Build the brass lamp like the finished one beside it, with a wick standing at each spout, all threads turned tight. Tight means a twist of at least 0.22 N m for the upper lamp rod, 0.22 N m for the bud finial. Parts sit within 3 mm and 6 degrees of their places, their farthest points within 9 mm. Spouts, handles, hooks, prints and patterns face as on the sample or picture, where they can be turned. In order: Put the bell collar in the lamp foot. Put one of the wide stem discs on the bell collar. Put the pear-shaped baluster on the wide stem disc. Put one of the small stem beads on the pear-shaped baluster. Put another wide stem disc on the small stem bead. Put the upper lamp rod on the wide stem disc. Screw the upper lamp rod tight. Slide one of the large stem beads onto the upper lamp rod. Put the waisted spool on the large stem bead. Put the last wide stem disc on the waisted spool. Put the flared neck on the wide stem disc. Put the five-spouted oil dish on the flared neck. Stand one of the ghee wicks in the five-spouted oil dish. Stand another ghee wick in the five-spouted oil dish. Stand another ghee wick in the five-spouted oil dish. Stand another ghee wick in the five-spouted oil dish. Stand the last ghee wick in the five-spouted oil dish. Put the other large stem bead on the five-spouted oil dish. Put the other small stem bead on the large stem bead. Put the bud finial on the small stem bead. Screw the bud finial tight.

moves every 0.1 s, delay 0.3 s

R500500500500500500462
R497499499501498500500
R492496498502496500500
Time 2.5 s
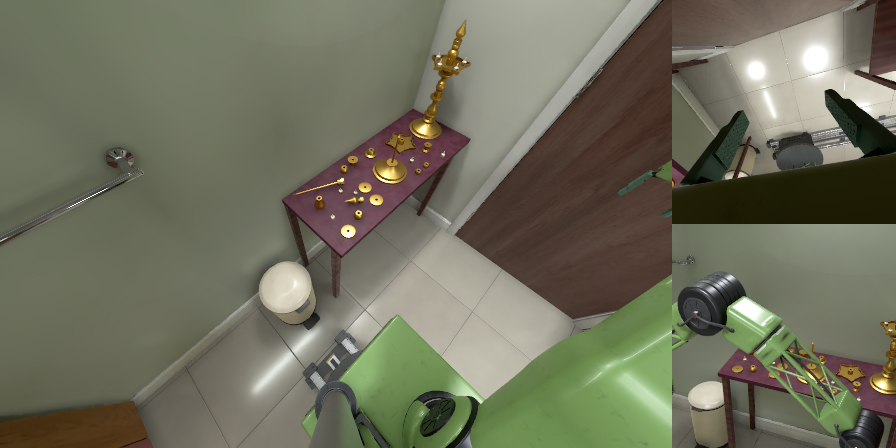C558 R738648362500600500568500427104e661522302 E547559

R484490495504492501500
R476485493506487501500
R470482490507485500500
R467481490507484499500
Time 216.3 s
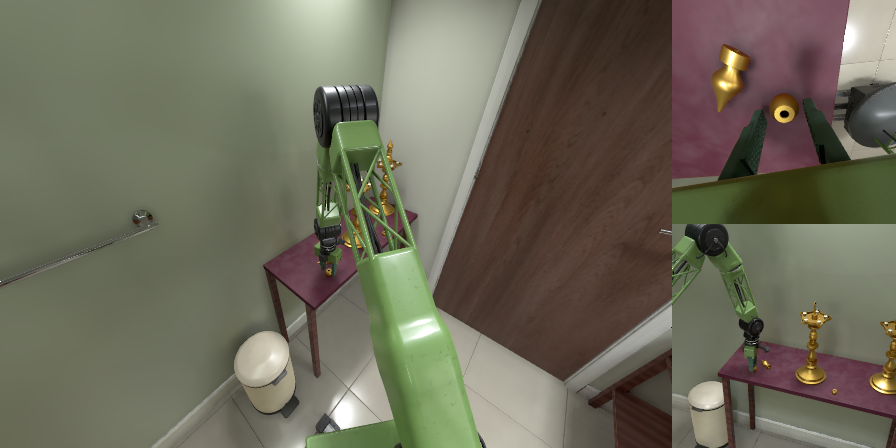C535 R491697434501600500584499446048e503526393 E491535

hold
hold
hold
R500500500500500501460
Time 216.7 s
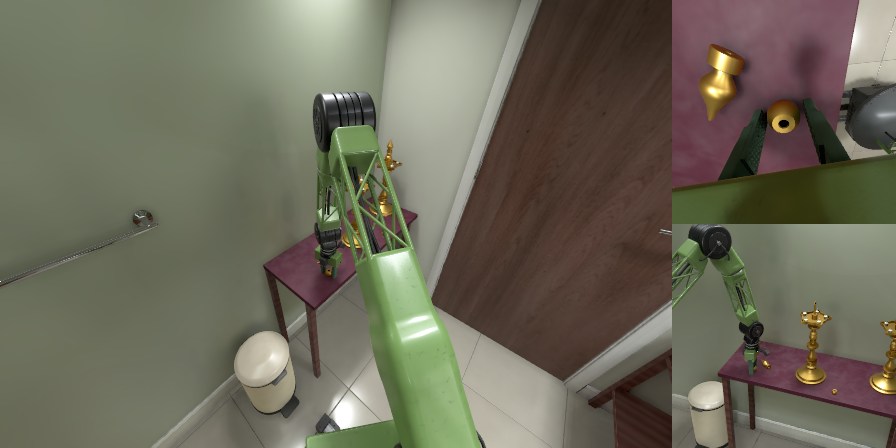C535 R491700434501600500584499446048e503529395 E491535

R500500500500500501460
R500500500500500500460
R500500500500500500462
hold
hold
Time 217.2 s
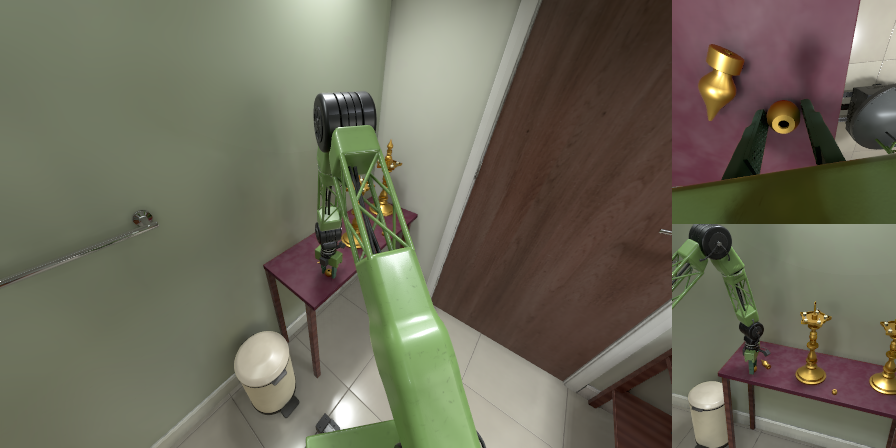C535 R491701434500600500584500446038e503529395 E491535

hold
hold
R500491501
R501481502
R504468507
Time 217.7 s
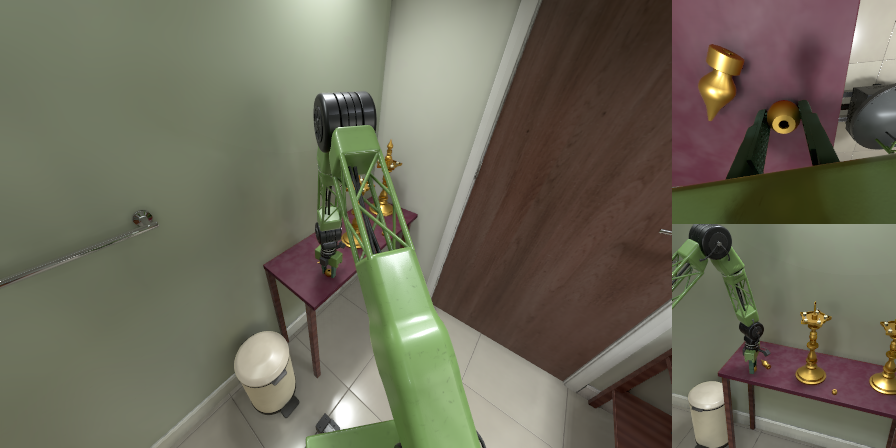C535 R491701434500600500584500446037e503529395 E491535

R507458514
R511452519
R512451522
R512452523
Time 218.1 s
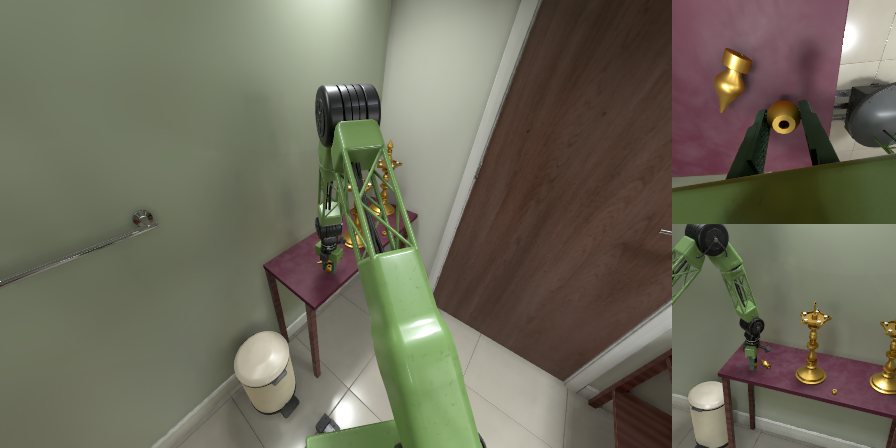C535 R492693436500600500584500446037e505524391 E491535

R512452523500500499500
R513453523
R512453523
R512452523
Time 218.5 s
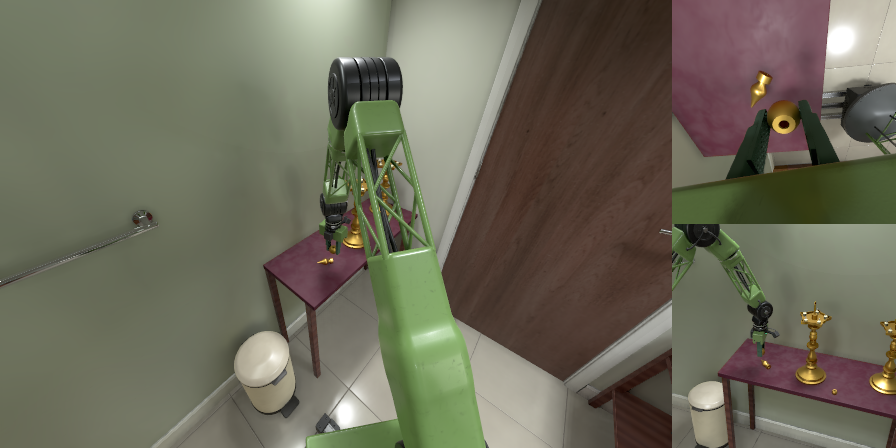C535 R497672445500600500584500446037e513513383 E491535

R513452523
R513453523
R512453524
R513454525
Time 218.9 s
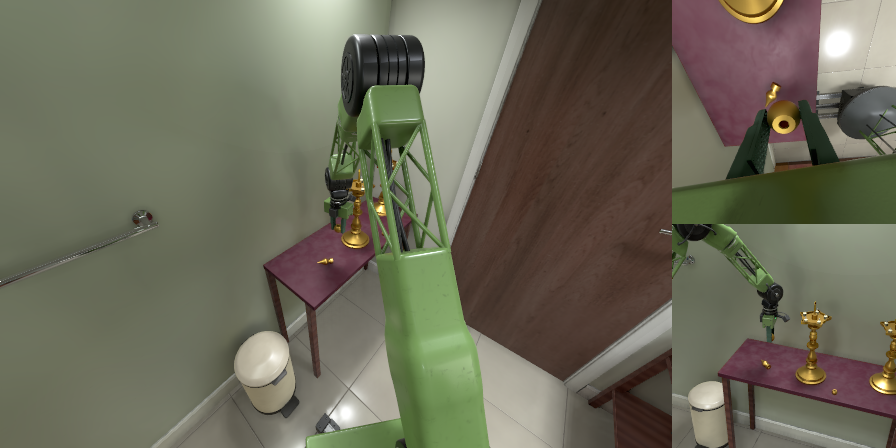C535 R502651455500600500584499446037e519505376 E491535

R514455526
R515456528
R516457530
R517460532
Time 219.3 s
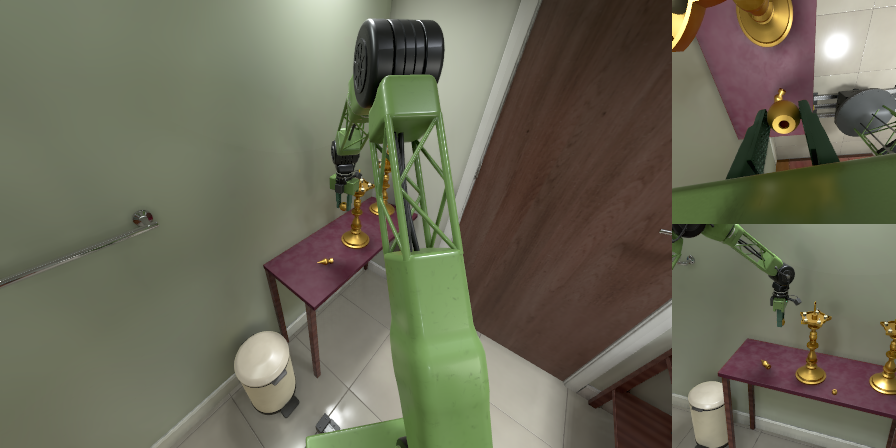C535 R508630466500600499584499446037e524501372 E491535

R517462533
R518466534
R518470534
R516477529
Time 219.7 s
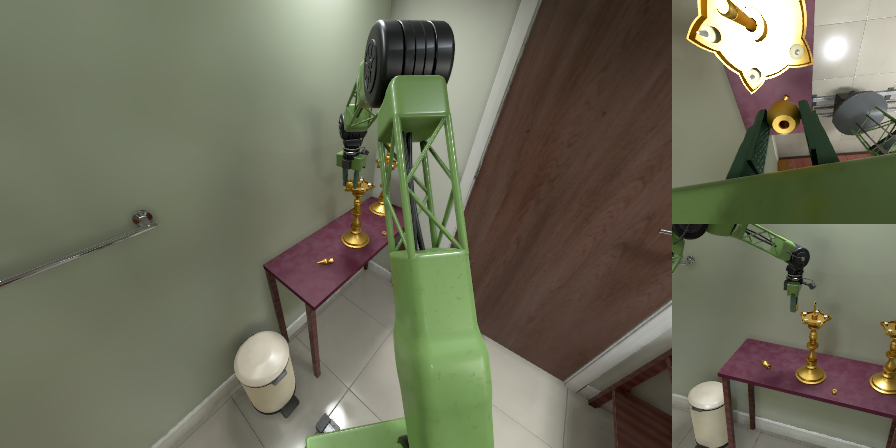C535 R515611479500600499584499446037e528502374 E491535

R513486523
R507498515
R503507507
R501507502
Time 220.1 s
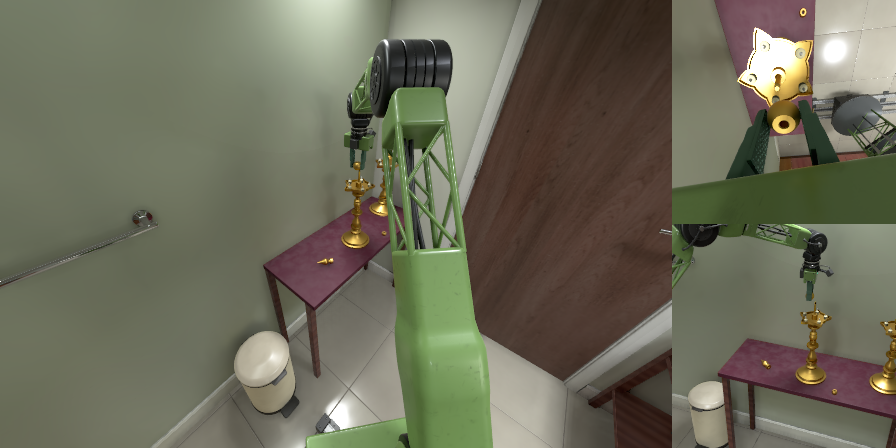C535 R523598493500600499584499446037e532508381 E491535

hold
hold
hold
R500502500
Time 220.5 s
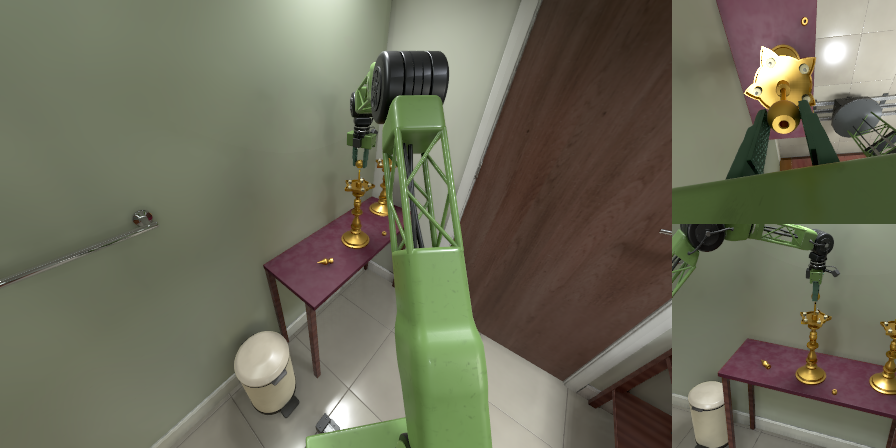C535 R525599497500600499584499446037e533511385 E491535

R500504500
R500504500
R499504500
R499504500
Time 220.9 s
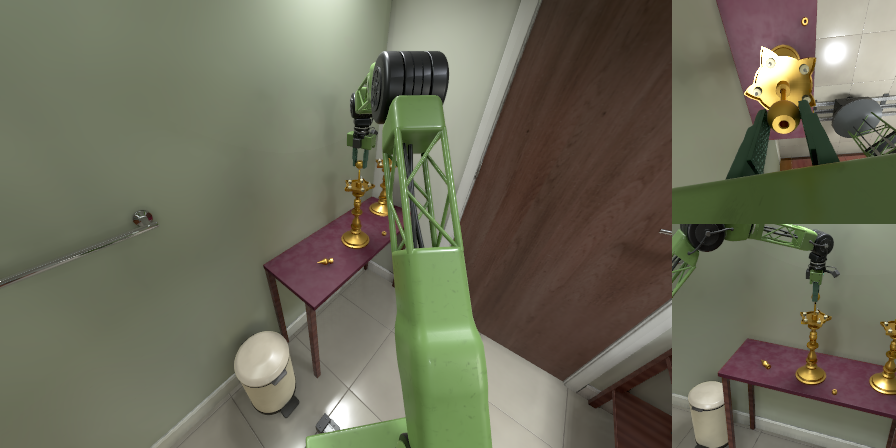C535 R525600497500600500584499446037e533511385 E491535

R500504500
R501503499
R500503500
R500502500
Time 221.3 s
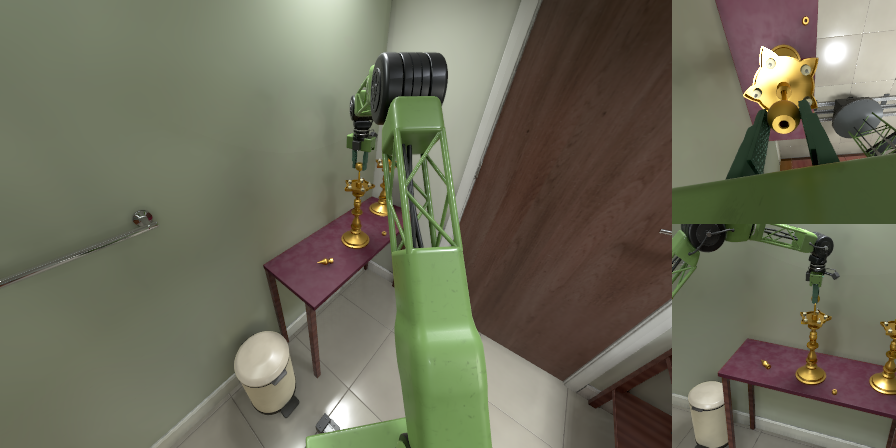C535 R525602497501600500584499446037e533512385 E491535

hold
R500499500
hold
hold
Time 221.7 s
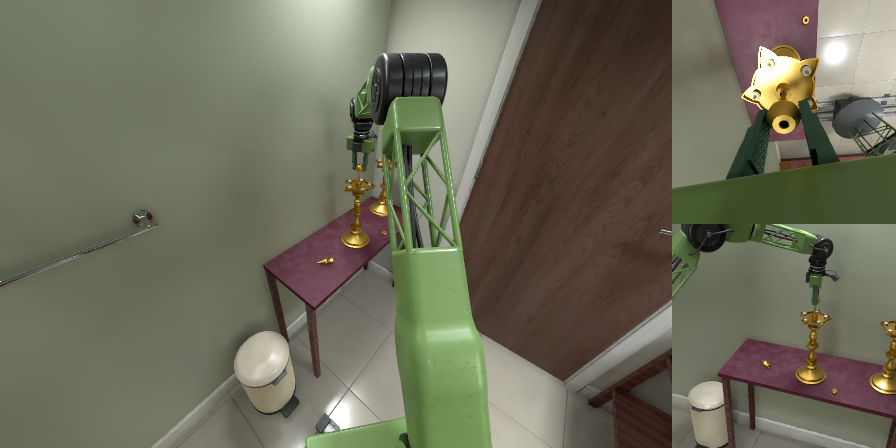C535 R525603497500600500584499446037e533512385 E491535

R500504500
R500510500
R500518500
R500522499
R500520500
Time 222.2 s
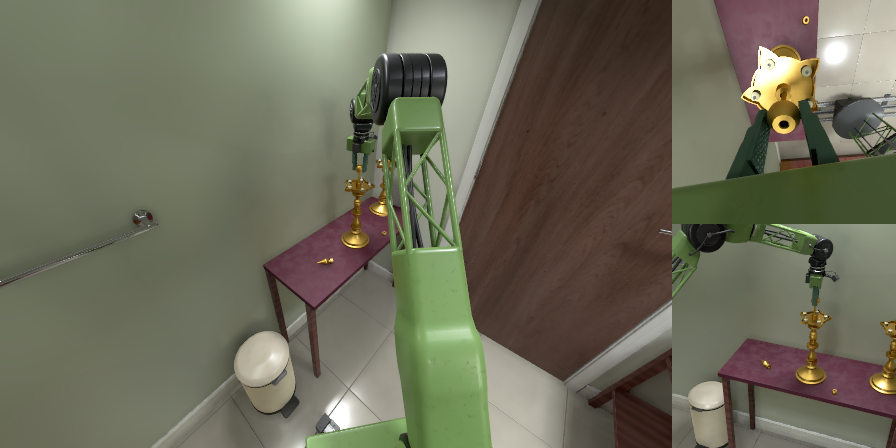C535 R525605497500600500584499446037e533512386 E491535

R500515500
R500510500
R500507500
R500503500
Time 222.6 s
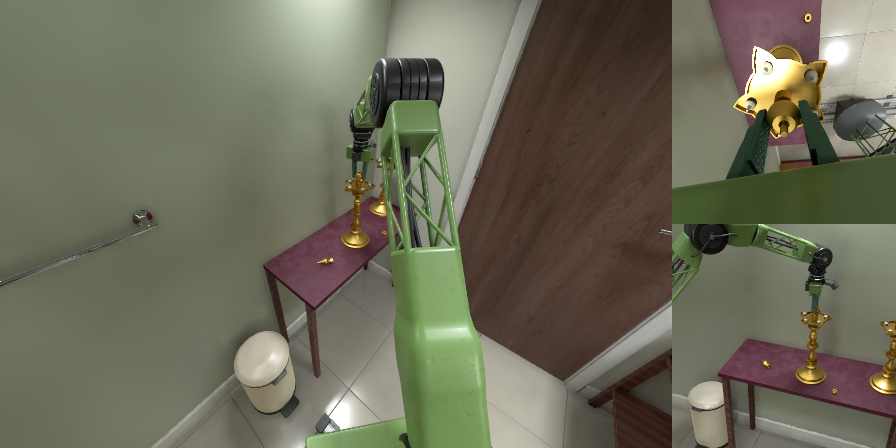C535 R525613497500600500584499446037e533514387 E491535

hold
hold
R500501500500500501511
hold
R500500500
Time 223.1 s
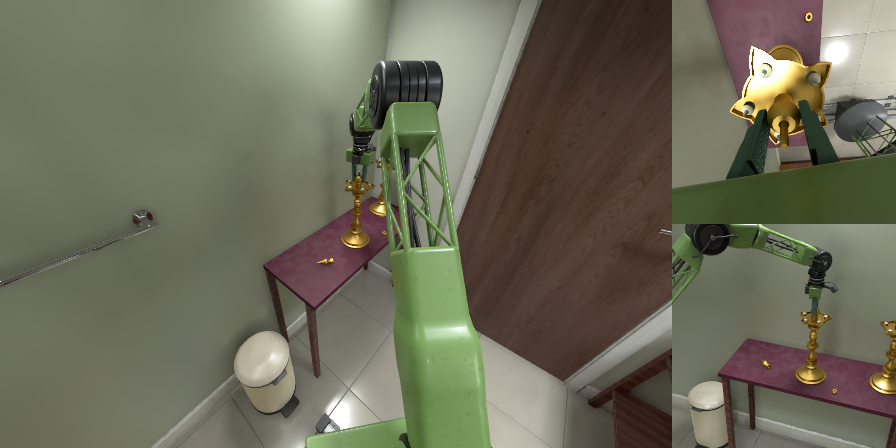C535 R525616497500600500584499446037e533515388 E491535

hold
R500496500
R500489500
R500477500502500500500
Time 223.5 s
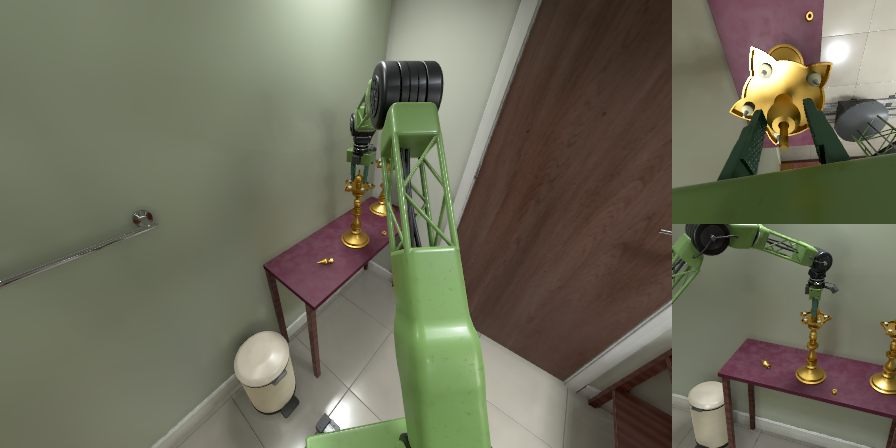C535 R525616497500600500584500446048e533515388 E491535

R500464501504500500500
R502456500506499500500
R507454498508499500500
R516459492507500500500
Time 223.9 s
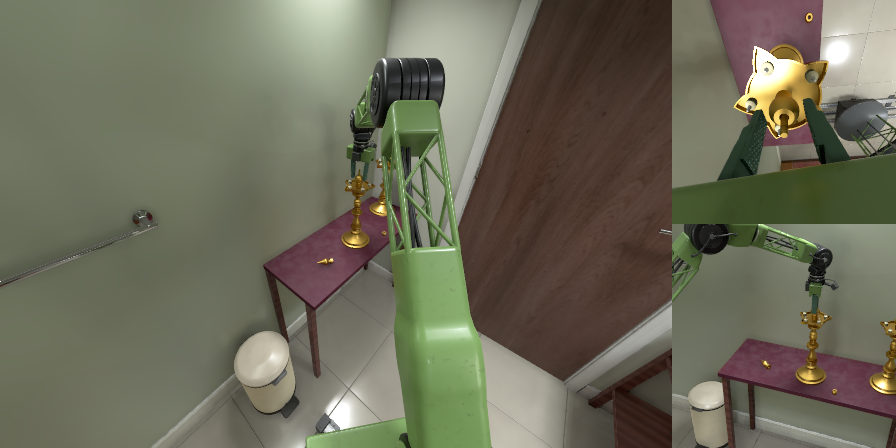C535 R525611497500600501584501446048e533513386 E491535

R525472485505501500500
R533491482502503500500
R538508479499504500500
R539522482497503500500
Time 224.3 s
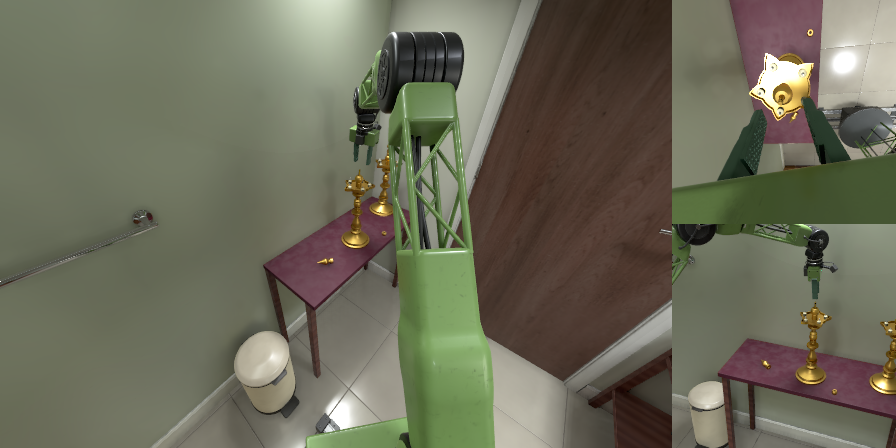C535 R528592496500599511585506447048e536504376 E491535

R536533487496503500500
R532540493495503500500
R529545497495502500500
R526547500496502500500
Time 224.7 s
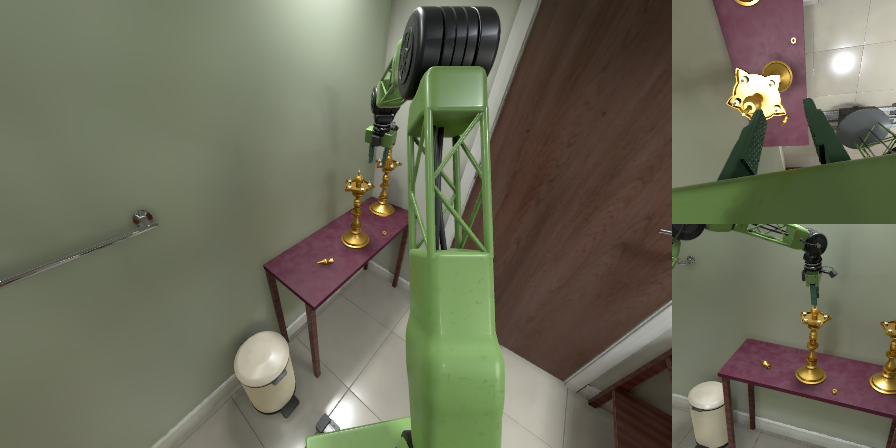C535 R544594487500599511582506443048e543498370 E491535

R524546502496502500500
R523547503496501500500
R522548504497501500500
R521547504497501500500
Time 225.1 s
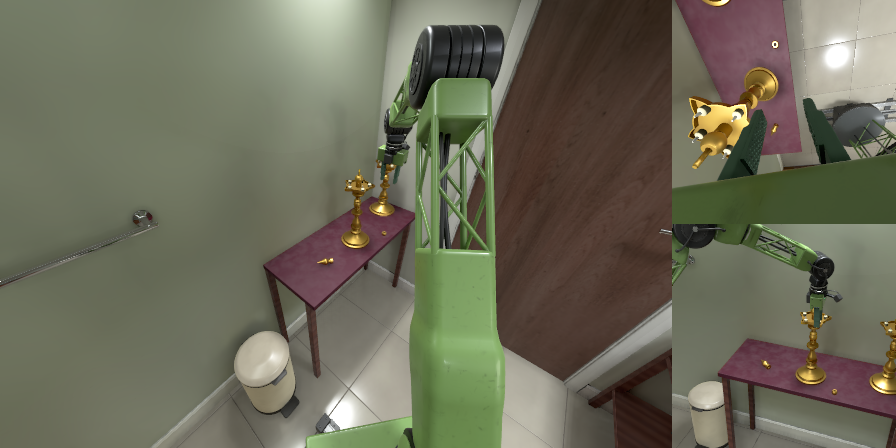C535 R557613486500600504580503440048e550504377 E491535

R521548505497501500500
R521548505498501500500
R521547505498501500500
R519548506498501500500
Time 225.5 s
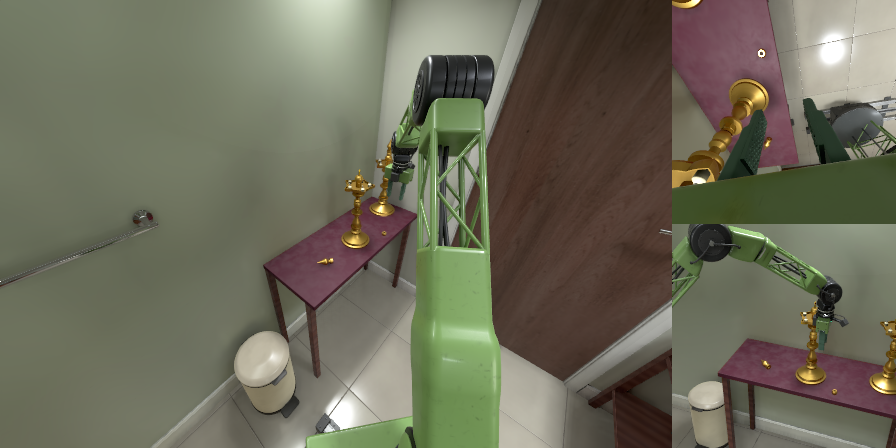C535 R567634487500600499579500438048e556514387 E491535

R516550508
R511549511499500500500
R505549514500499500500
R496548518501497500500
